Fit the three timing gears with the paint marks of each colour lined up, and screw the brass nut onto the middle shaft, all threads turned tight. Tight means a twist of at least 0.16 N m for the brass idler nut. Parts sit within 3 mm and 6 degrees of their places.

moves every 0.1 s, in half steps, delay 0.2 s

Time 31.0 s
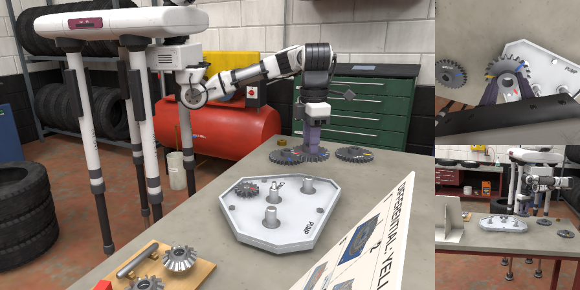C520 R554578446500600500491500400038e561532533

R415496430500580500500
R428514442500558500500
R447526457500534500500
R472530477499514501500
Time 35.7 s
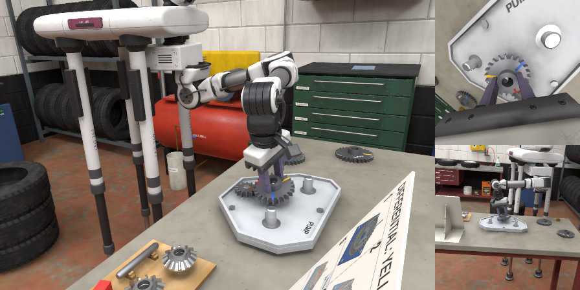C520 R531592427517596524430529435038e545533499

R501490501486500509500
R501488501483500512500
R502488504479500514500
R502488504479500514500
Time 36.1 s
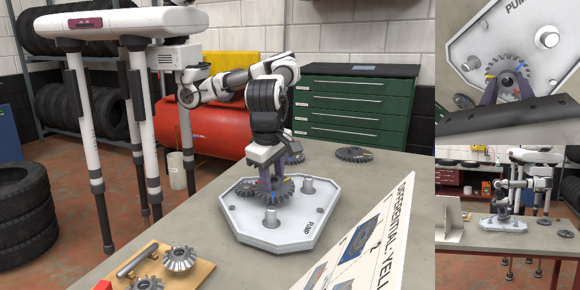C520 R531591427512598517429520433038e549533505

R502492504483500512500
R500488503486502509500
R499490501490500507500
R500490500493500505500
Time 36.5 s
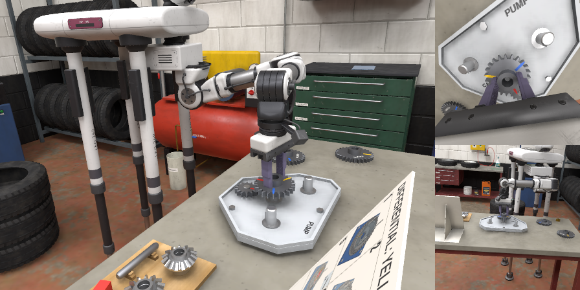C520 R532591427503600504427505432038e554535512

hold
R500494500
hold
hold
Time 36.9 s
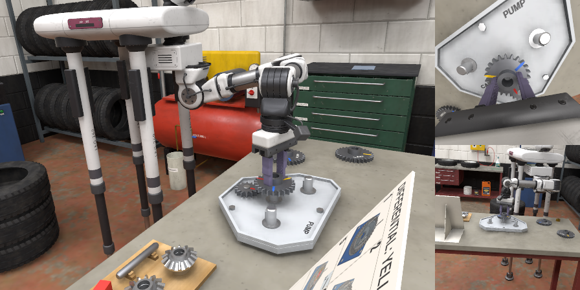C520 R532590427500600500427500432038e555535514

hold
hold
R499496501
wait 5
R499498501
R499502501
R500506500
R500506500
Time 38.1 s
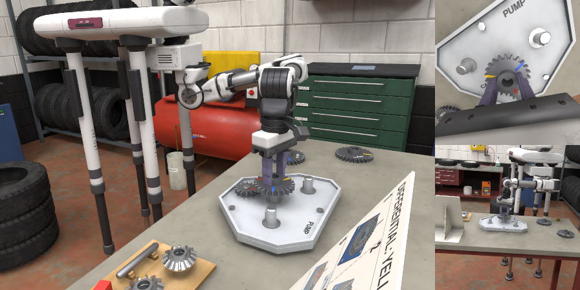C520 R531591428500600500427500432038e556536514

R500506500
R499506501
R499506501
R499508501
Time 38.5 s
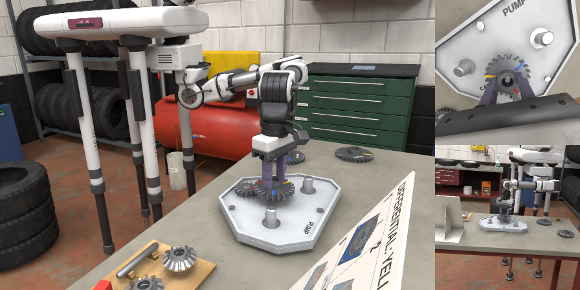C520 R531593427500600500427500432038e556537514

R499508501
R499506501
R499506501
R499506501
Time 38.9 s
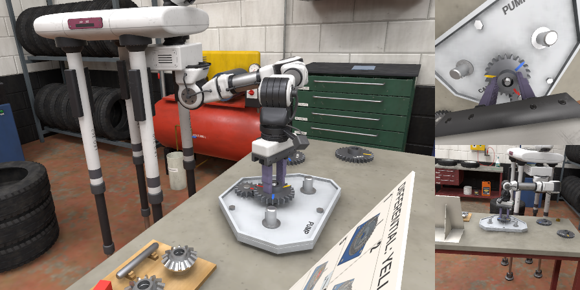C520 R531596427500600500427500432038e556538514

R499506501
R499506501
R499504501
hold
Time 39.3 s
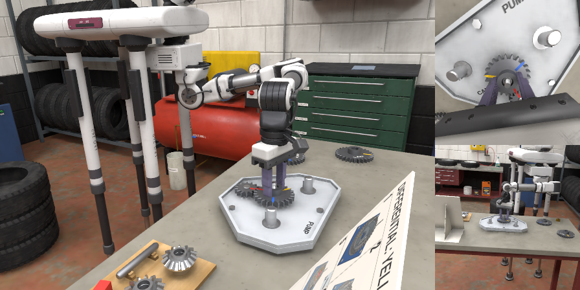C520 R531598427501600500427500432038e556539514

R499498501
hold
hold
R500494500500500500500
hold
hold
hold
R500500500500500500519
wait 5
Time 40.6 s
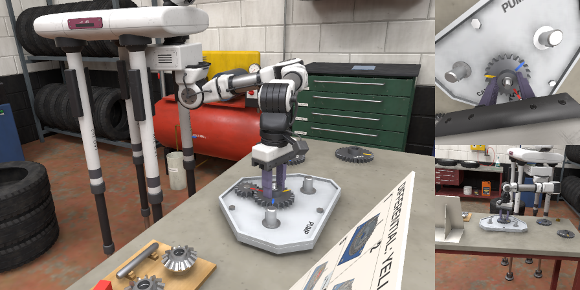C520 R531598427500600500427500432056e556539514

R500492500
R500476503
R505450507500498500500
R519424520500490500500
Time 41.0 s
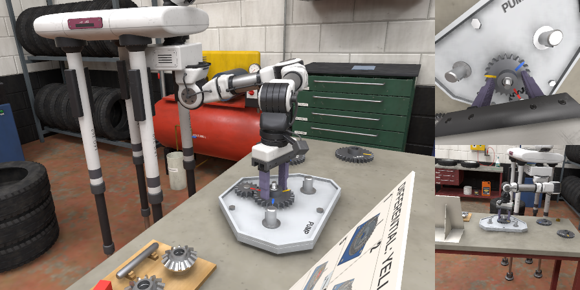C520 R531597427500600500427500432057e556538514

R538410535500474500500
R559414557500454500500
R575428572500438500500
R587446583500428500500
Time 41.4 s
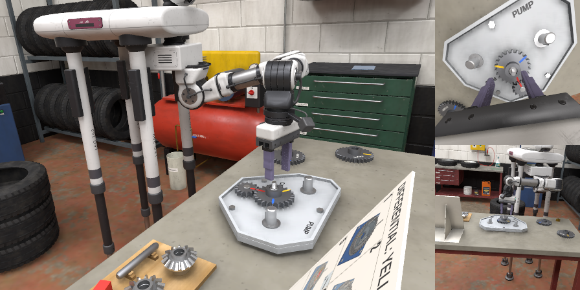C520 R538580434501600499440500420057e557530522

R590460586501424501500
R593472588501422501500
R594480590500422500503
R596488591500422500500e506502588
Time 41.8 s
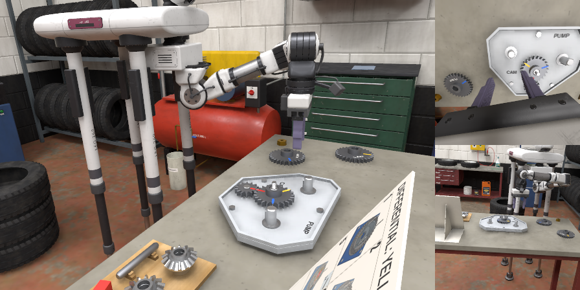C520 R554571449500600500481500402057e559524541

R594494593500422500504e507514580
R596504591501422501500
R596510591501422501500
R596516591500422500500
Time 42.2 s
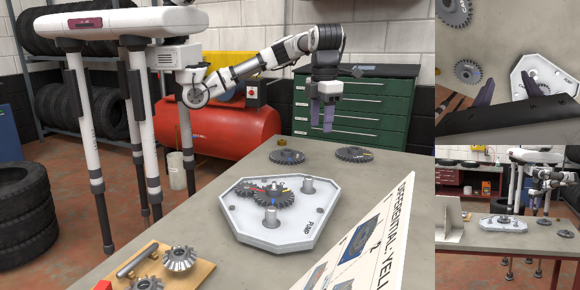C520 R575569470500600499541499409061e560525558

R594524590501422499500
R593536588501422499500
R588548584500424500503
R582562579500428500500
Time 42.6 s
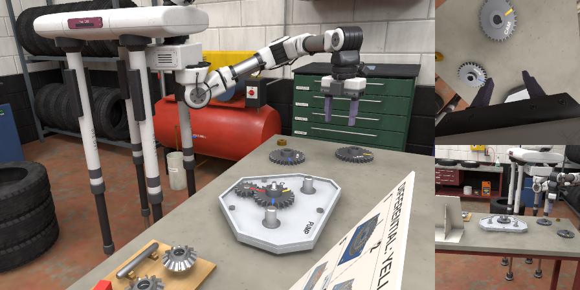C520 R592573486500600500579500439061e559526570

R569572567500438500500
R550576546500456500500
R529568527500476500500
R512552511501490499500
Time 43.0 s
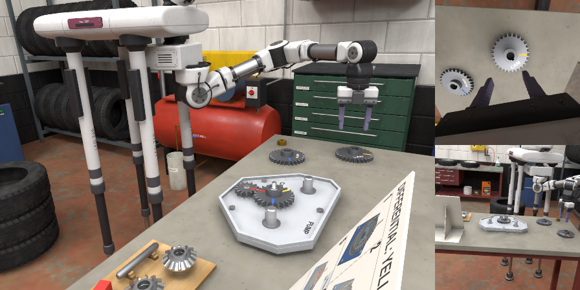C520 R607586501500600500598500481064e559532577

R503532503
R500516500
R500508500
R500504500
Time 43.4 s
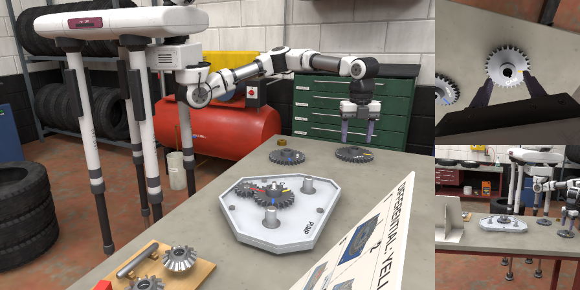C520 R610595503500600500599500489064e560535578

hold
hold
R501520501
R502540504499502501460
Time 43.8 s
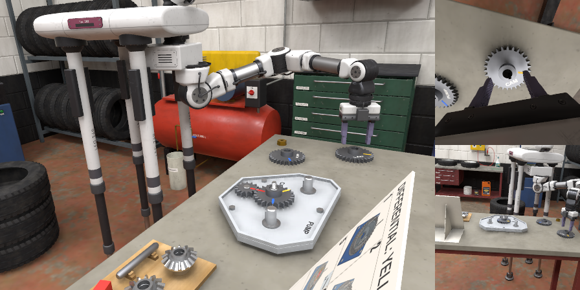C520 R610596503500600500599500489064e560535578

R502544504499502501460
R501532501500500500460
R500516500
R500506500500500500460
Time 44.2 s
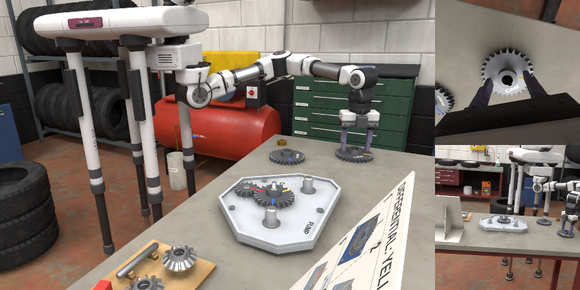C520 R610603504500600500599500488055e561539579

R501500501500500500460
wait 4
R500480500
R496458496500502500500
R479430475500514500500
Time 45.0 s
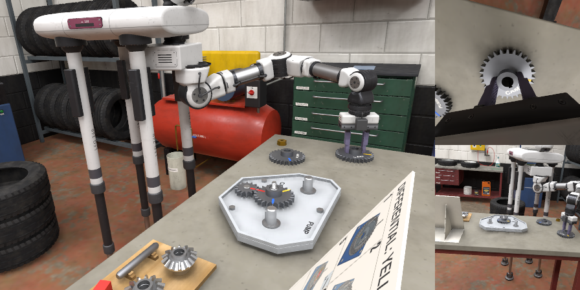C520 R610604504500600500599500488040e561539579

R460410452499532499500
R442416430499558499500
R433432419499580499500
R426450412500594500500
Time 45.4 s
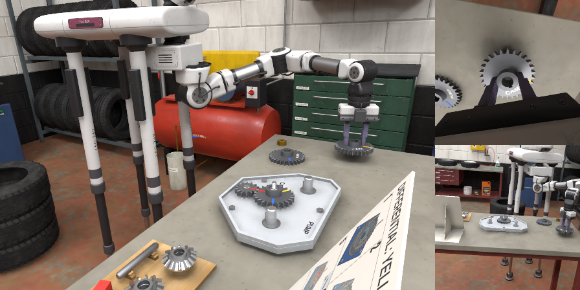C520 R605592498500600500596500474040e560533575

R424456411500600500500
R424462411500600500500
R423466410499600499500
R423470410500600500500
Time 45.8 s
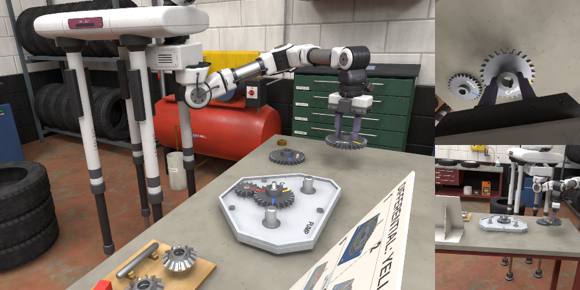C520 R591583480500600500560500420040e562531564

R421474408500600500500
R421480408500600500500
R421486408499600499500
R423492410499596499500
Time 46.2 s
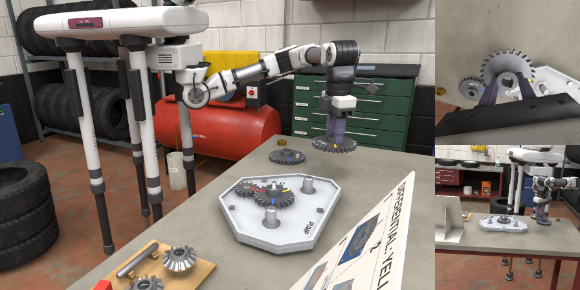C520 R575579462500600500494500400040e563532548

R424500411500586500500
R435514426500562500500
R450526443500538500500
R472526469499516501500
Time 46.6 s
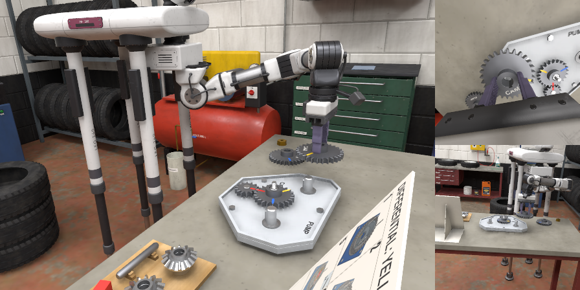C520 R558580442500600500432500426040e561535531

R490520488
R500510500
R500504503
hold
